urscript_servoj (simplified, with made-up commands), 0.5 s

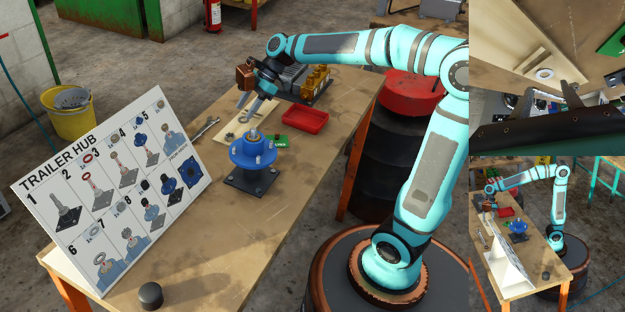R joints -5 -5 115 40 65 -92, 605 182 909, 10 60 -80, -99 16 0, 53. Base. Camera -230 868 1644, 60 -46 -65, -61 -79 -1
servoj([-0.0933, -0.0898, 2.0134, 0.6993, 1.1369, -1.5979])
rq_move(131)
set_base([0.000, 0.000, 0.0000])

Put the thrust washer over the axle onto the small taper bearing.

servoj([-0.0995, -0.0756, 2.0449, 0.7135, 1.0976, -1.6265])
